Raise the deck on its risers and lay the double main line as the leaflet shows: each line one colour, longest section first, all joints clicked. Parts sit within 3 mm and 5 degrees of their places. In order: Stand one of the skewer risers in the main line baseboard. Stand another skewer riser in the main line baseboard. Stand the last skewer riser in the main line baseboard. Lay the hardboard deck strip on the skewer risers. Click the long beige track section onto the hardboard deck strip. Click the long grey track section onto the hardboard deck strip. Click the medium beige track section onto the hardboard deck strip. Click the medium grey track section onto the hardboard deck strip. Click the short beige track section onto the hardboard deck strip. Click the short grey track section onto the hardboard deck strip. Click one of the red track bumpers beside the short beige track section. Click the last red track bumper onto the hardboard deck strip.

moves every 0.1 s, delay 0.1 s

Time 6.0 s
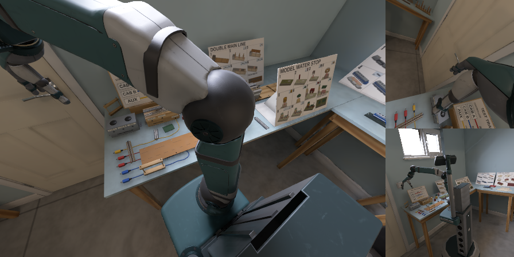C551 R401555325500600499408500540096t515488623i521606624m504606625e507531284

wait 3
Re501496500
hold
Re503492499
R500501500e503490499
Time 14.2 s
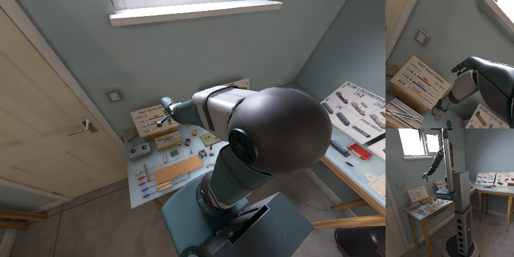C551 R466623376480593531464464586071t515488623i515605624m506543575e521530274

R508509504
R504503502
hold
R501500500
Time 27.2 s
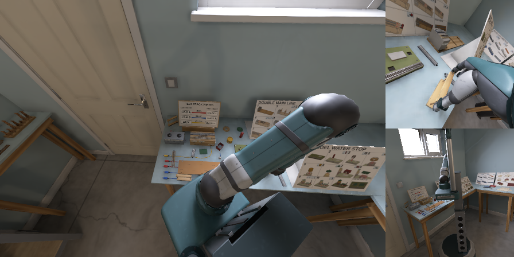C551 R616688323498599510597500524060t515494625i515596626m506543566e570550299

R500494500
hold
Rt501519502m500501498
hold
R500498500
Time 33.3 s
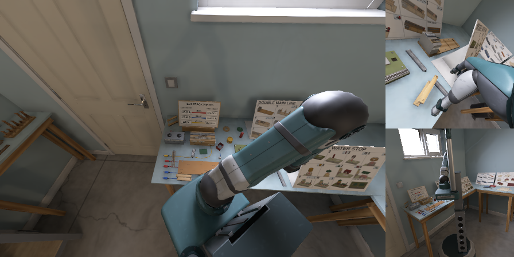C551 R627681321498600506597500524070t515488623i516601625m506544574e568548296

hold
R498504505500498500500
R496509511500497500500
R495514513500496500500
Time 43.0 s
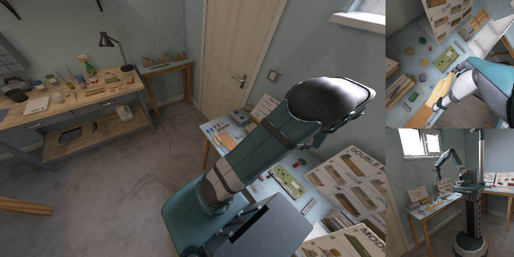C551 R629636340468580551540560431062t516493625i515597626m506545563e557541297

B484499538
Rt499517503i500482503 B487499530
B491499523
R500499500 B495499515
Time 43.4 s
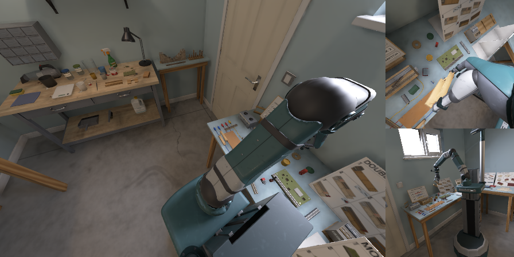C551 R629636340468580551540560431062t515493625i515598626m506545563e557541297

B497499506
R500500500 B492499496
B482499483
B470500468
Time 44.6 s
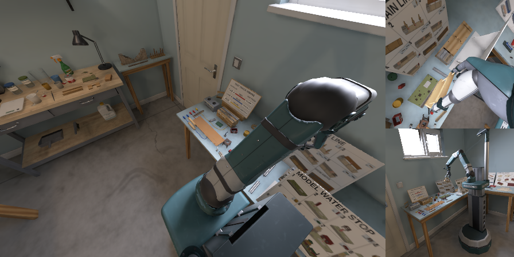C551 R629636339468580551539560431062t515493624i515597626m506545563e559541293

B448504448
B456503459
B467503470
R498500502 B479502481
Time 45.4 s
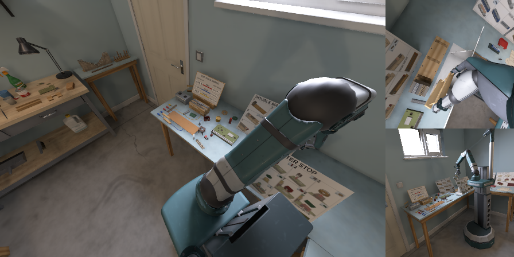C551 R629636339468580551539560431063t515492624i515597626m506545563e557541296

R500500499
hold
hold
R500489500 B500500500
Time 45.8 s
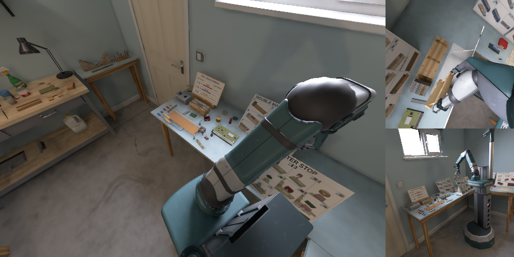C551 R629636339468580551539560431063t515492624i515597626m506545563e557541297

R500478500500501500500
R500466501499503501500
R500459502498505503500
R501456504497510505500
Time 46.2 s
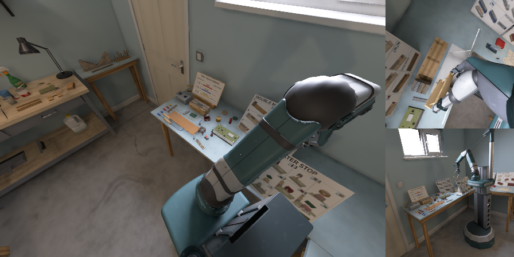C551 R629625340469580552536560429063t515492624i515597626m506545563e554539295

R501458506495514507500
R500467507494516507500
R500476507494517507500
R501484507493517507500
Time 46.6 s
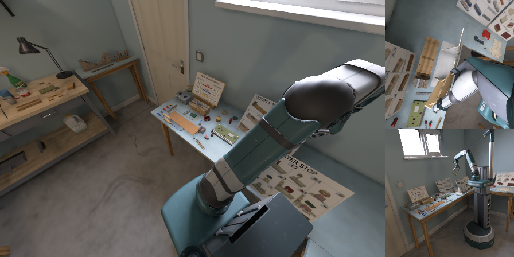C551 R629610342472580553518558421063t515492624i516597626m506545563e555541297

R501490507492516507500
R501495507492516507500
R501498507491516506500
R500502508490516505500
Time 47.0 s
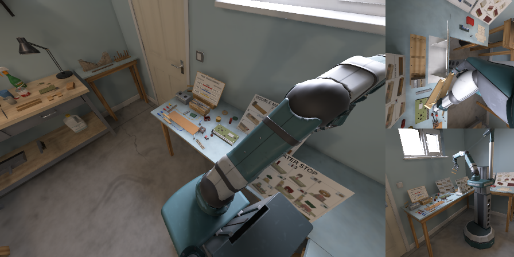C551 R630605345477584549489548413063t515492624i516597626m506545563e563547303

R500506508490515505500
R501511508489515505500
R501515507489515504500
R500521508488514504500
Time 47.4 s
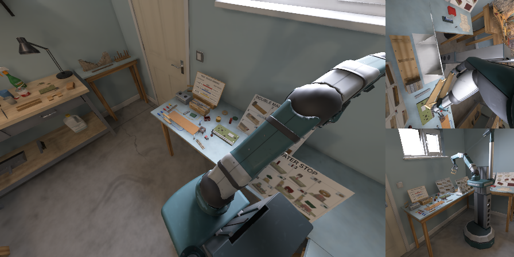C551 R630608348481590540466532412063t515492624i516597626m506545563e570554309

R500527508488514503500
R501537508487514503500
R501544508487513502500
R500551507489511502500
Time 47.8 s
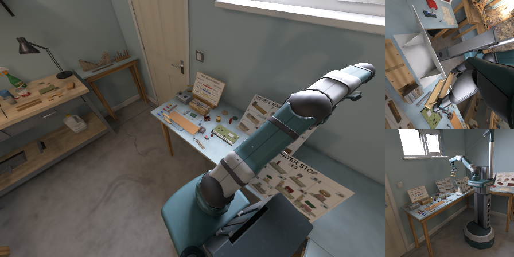C551 R630619351484594529449517416063t515492624i516597626m506545563e575561314

R500554506491509501500
R500555505492507500500
R500555504494506500500
R500555503496504500500
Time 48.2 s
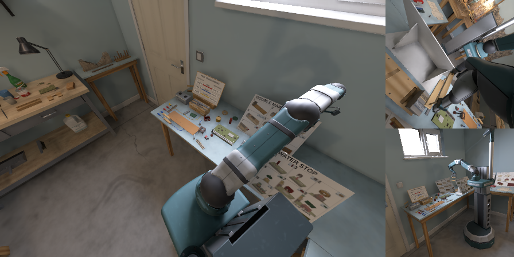C551 R630645354485598515436502423063t515492624i516597626m506545563e581576322

R500554502497503500500
R500549501498502500500
R500543500499501500500
R500536500
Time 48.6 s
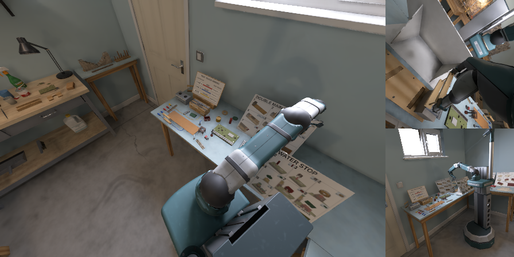C551 R630667354485598511433498426063t515492624i516597626m506545563e585587325

R500530500
R500522500
R500515500
R500508500
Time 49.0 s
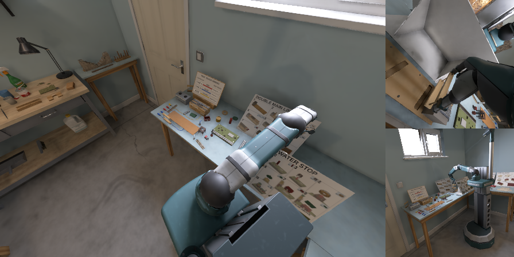C551 R630678354485598511433498426063t515492624i516597626m506545563e586592326

hold
hold
Rt502519503i500483502
R499500501
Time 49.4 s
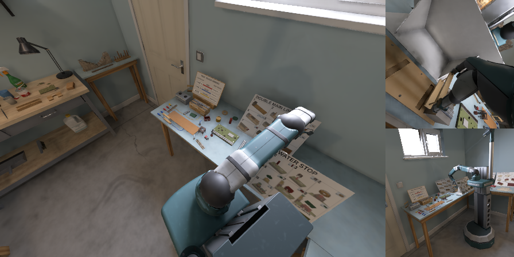C551 R630680354486598511433499426063t515492624i515596627m506545563e587593326

R497504505500500498500
R495509508501500496500
R496514507
R499518503
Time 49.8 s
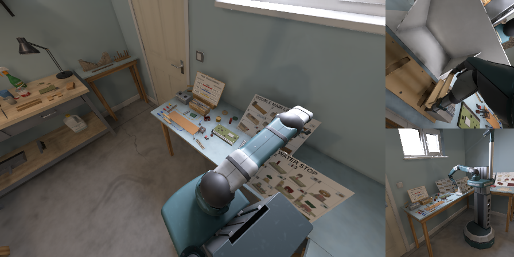C551 R629683357489599512433501426063t516492624i515596627m506545563e586593327

R501518500
R500516499t499519503
R499510499501500499500
R498506499501500498500
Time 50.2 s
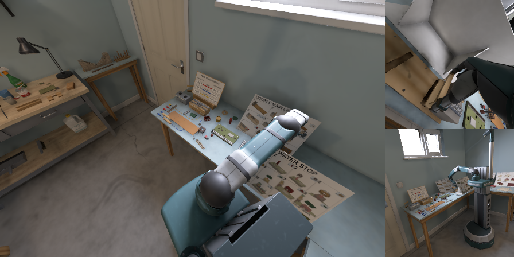C551 R629690357489599512433502426063t516492624i515596626m506545563e586597328

R499503499
hold
R501502499
R502502498500500500500
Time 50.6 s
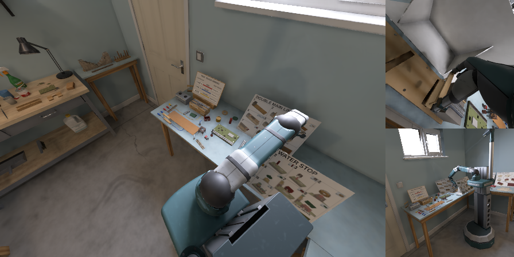C551 R629692357491599513433503426063t515493624i515596626m506545563e586596328

hold
R501501498
R501502499500500500500
R502502498
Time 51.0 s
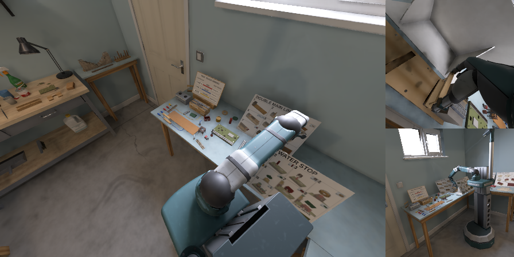C551 R630693356490599513433503426063t515493624i515596626m506545563e587597327

hold
R501500498
R500501498501499500500
R500501497
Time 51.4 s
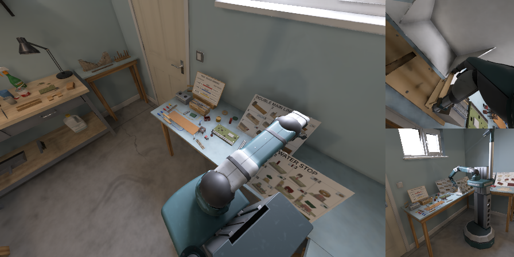C551 R630693355490599514433504426063t515493624i515596626m506545563e587598327

R500501497500500501500
R500502498
R500503500499500501500
R500503501498500502500
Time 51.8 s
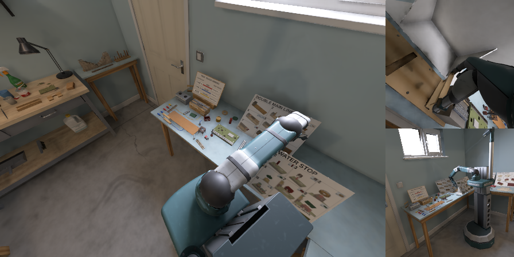C551 R631693354489598514433504426063t515492624i515596627m506545563e588598326

R501503501497500503500
R502504502497500503500
hold
hold
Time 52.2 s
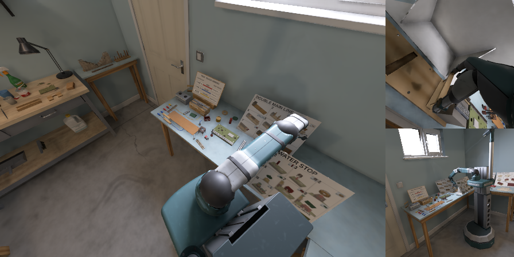C551 R631694355486598511433499426063t515492624i515596627m506545563e588604327

R499500499500500500500
hold
hold
R498500502
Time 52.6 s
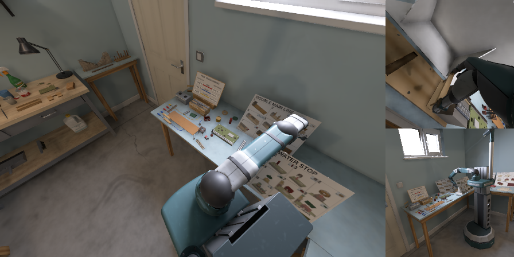C551 R631694355486598511433499426063t515492624i515595627m506545563e589605327

R496501503499500500500
R495501504
R494501505499500499500
R493501506
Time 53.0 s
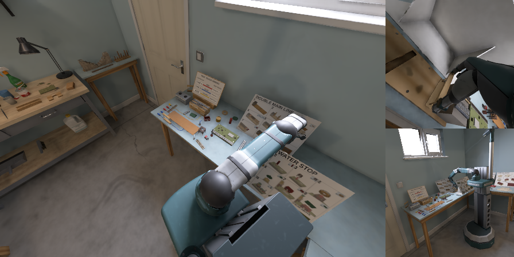C551 R630695356486599510433498426063t515492624i515596627m506545563e588605328

R492501506499500499500
R494500506
R496501504499500500500
R497501502
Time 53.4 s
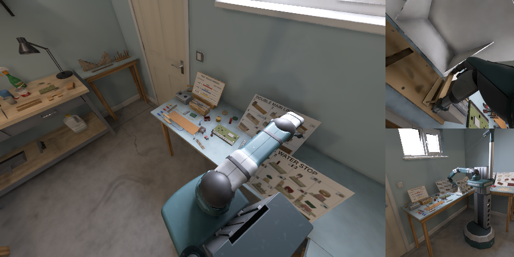C551 R628695358488599509433499426063t515492624i515596627m506545563e587603330

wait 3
Rt499510502i500492501
Rt500499500i500499500
Rt500498500i500502500
Rt500497499i500504499
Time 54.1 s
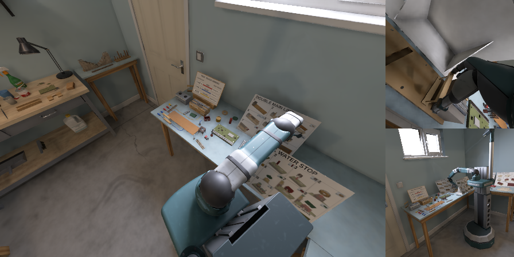C551 R627695359488599509433498426064t515491624i515596626m506545563e586603330

Rt500498499
hold
Rt500499500i500503499m500499503
Ri500504499m500499506
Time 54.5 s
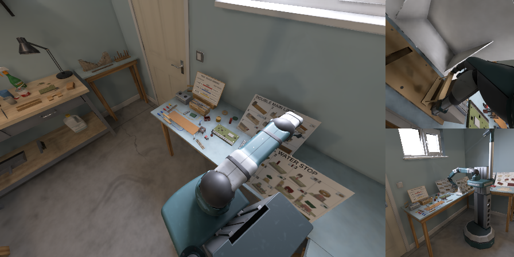C551 R627695359488599508433498426069t515488623i515600625m506545563e586603330

Ri500504499m500500507
Ri500503499m500500506
Rm500500506
hold
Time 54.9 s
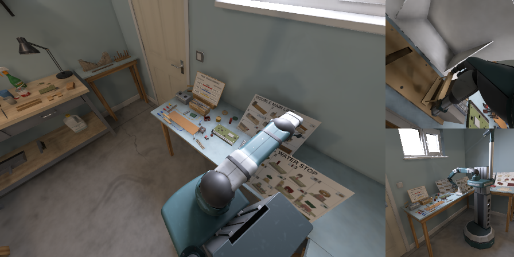C551 R627695359488599508433498426071t515487623i515604624m506544571e586603330

hold
hold
R500496500
R500491500
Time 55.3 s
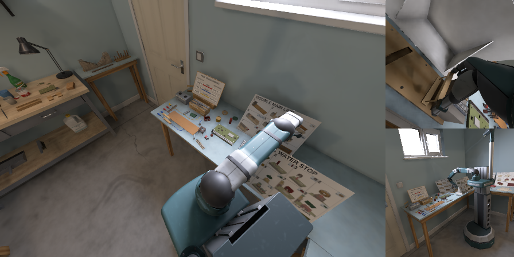C551 R627695359488599508433498426070t515487623i515603625m506544574e586603330

R500487500
R500484501
R498482504502497500500
R496482507504495500500
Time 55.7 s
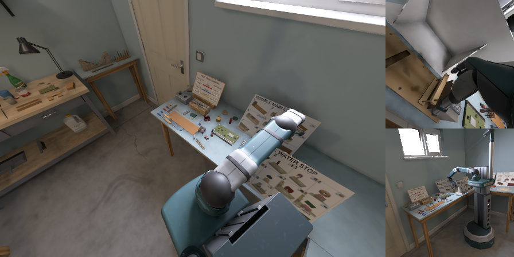C551 R627689359488599509433498426070t515487623i515603625m506544574e586600330

R494483512505492501500
R492486517507489501500
R490489521509486501500
R488490522510484501500
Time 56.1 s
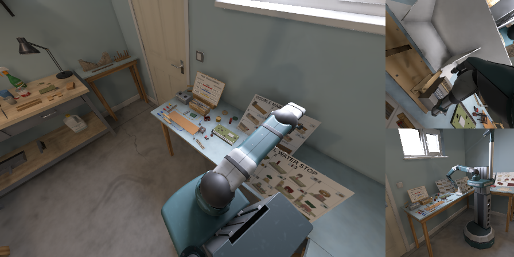C551 R623682367485597517447507416070t515487623i515603625m506544574e581591332

R488492522510484501500
R488493523509484501500
R487494523509484501500
R486495522509483501500
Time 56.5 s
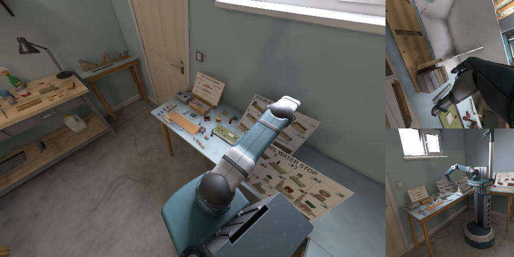C551 R619679376479595525465517408070t515487623i515603625m506544574e578587334

R486496521509483501500
R486496521509483501500
R486496522508483501500
R485497521508484501500
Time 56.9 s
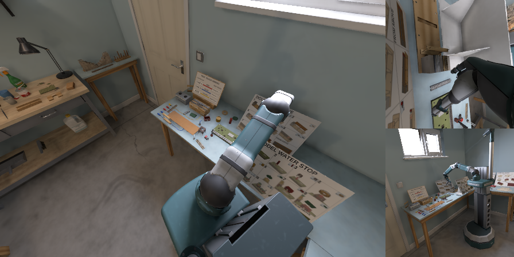C551 R612677386471591531489529405070t515487623i515603625m506544574e573583337

R484497521508483500500
R484497521508483500500
R483498521507483501500
R483498520507483501500
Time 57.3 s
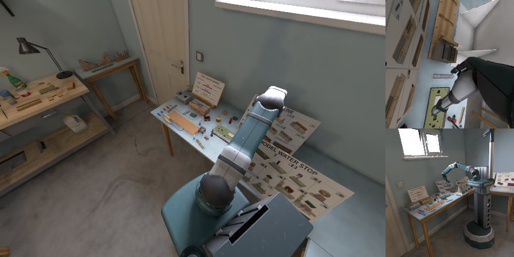C551 R605676395462587533512540409070t515487623i515603625m506544574e568581340

R483498520508483500500
R482498519508483500500
R482498519507482500500
R481499519506482500500
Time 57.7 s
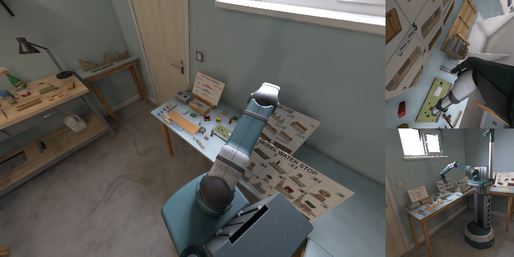C551 R597675404454583531535549420070t515487623i515603625m506544574e563579342

R481499519506483500500
R480498519506483500500
R480498518507482500500
R479498518506482500500
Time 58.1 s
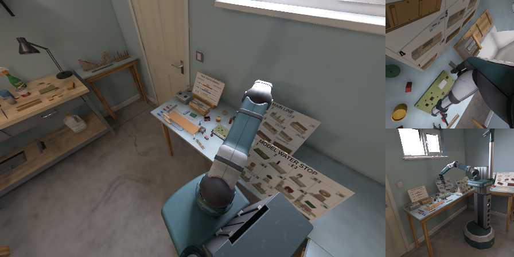C551 R588674412446580525554555436070t515487623i515603625m506544574e558578345

R479499518506483499500
R478499518506482499500
R477499517506482499500
R477499516506482499500
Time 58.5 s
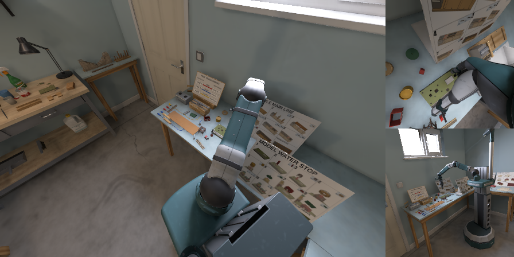C551 R577674420441579515570560461070t515487623i515603625m506544574e552577348

R477499516505482499500
R477499515505482499500
R476500515505482499500
R475500515505483499500
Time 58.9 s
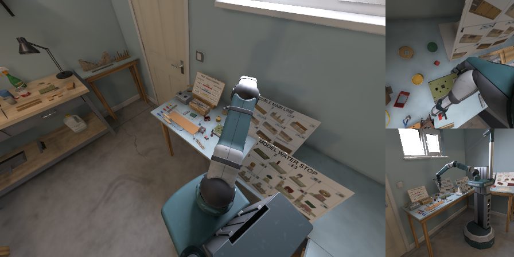C551 R567674427439579505578561486070t515487623i515603625m506544574e546576350

R474499515506483498500
R476499513505483498500
R485499507503489499500
hold
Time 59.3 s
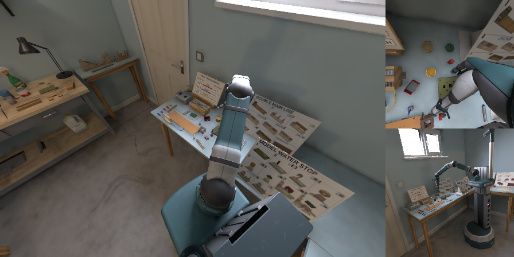C551 R558673432440580496580560508070t515487623i515603625m506544574e542576351

hold
hold
R489500506502493499500
R478500511504485498500
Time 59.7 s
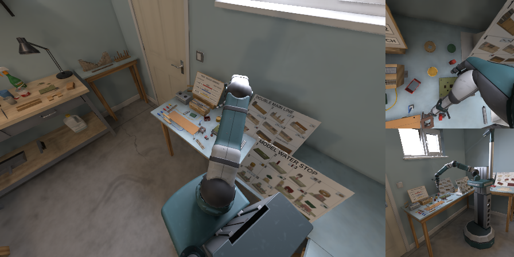C551 R557673432441580496580559509070t515487623i515603625m506544574e542576351

R472500513505482498500
R472499512505482498500
R472499511505482498500
R472499511505482498500
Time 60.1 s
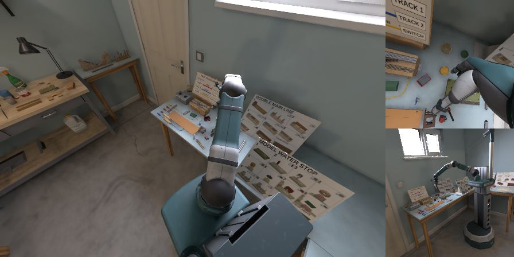C551 R546673437445583487576556534070t515487623i515603625m506544574e537576353

R471500511505482497500
R470500510505482497500
R470500509505483497500
R470499508505483497500
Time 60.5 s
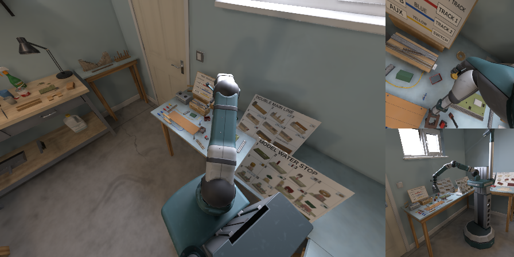C551 R534673441454586479566549557070t515487623i515603625m506544574e531576354

R470500508505482497500
R469500507505482497500
R468500506505483497500
R469500506506483497500
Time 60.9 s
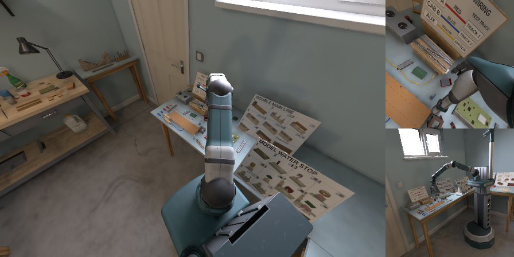C551 R520674445465590474548541577070t515487623i515603625m506544574e523576354

R469500505506482496500
R468500504505482496500
R468500504505483496500
R468501504505483496500
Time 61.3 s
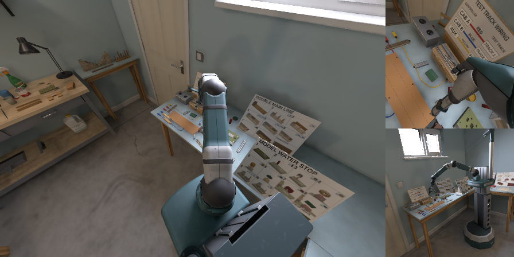C551 R509674447476593474531533589070t515487623i515603625m506544574e518575354

R467501502506483496500
R467500501506483496500
R467500501506483496500
R467501500506483495500
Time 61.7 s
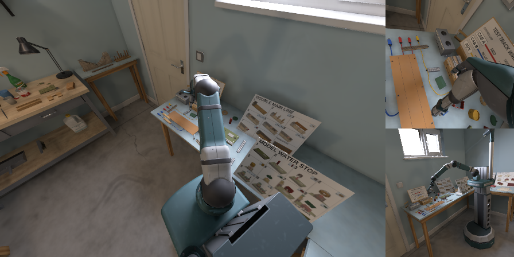C551 R494674448490597478505523597070t515487623i515603625m506544574e510575354

R467502499506483495500
R466501499506483495500
R466501498506483495500
R466502497506483495500
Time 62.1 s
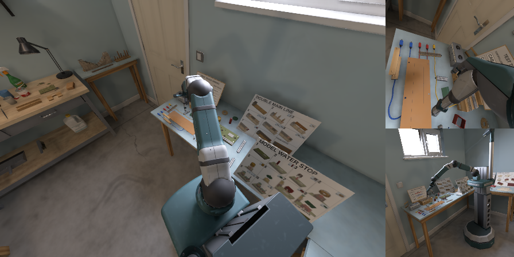C551 R483675448501599484485516598070t515487623i515603625m506544574e506575353

R466502496507483495500
R466503495507483495500
R466503495507484495500
R467503495507484495500
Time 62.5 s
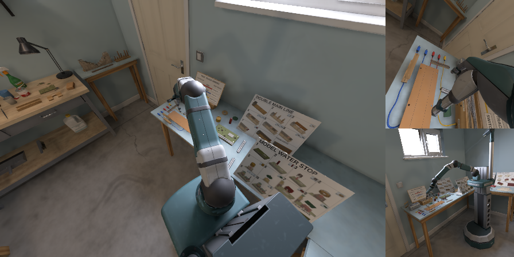C551 R469676447511599495461509592070t515487623i515603625m506544574e499575352

R466504494507484495500
R466505492507484495500
R470505492507486496500
R474505493507487496500
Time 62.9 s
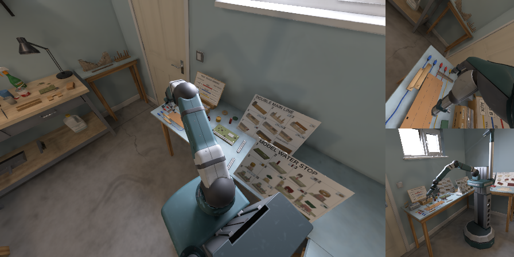C551 R455678445518598509441503581070t515487623i515603625m506544574e493576350

R478506494506489497500
R482506495504492497500
R486507495503494498500
R490507497502496499500
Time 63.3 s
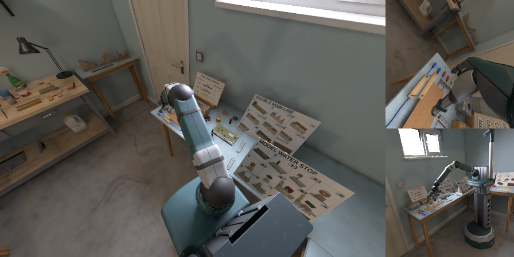C551 R447680443521596519430501571070t515487623i515603625m506544574e488577349

R495505498
hold
hold
hold
R499508498501499500500
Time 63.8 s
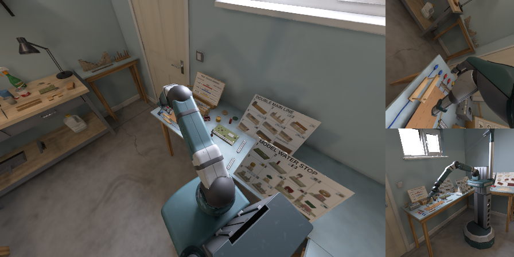C551 R445682443521596521428500570070t515487623i515603625m506544574e487579349

R499517497
R499525497500499499500
R500527499
R500524499
